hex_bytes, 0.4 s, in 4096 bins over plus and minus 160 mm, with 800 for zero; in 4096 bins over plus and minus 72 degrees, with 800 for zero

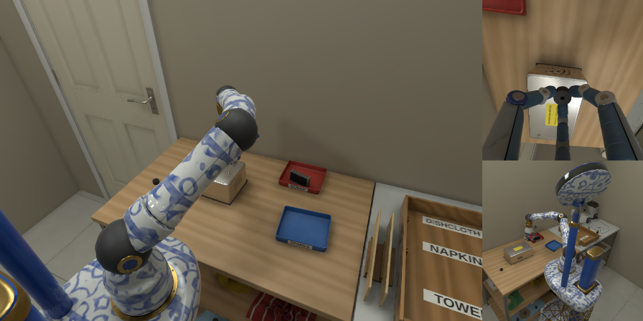R -64 649 871, 1 100 0, -76 1 -65, 23, tips 0 -20 146, 17 10 146, -17 10 146. Base. Camera 828, -3 60 80, 100 5 0

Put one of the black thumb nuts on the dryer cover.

72D8688A47FE7FA6DDF14800800800800800800800800800800800800
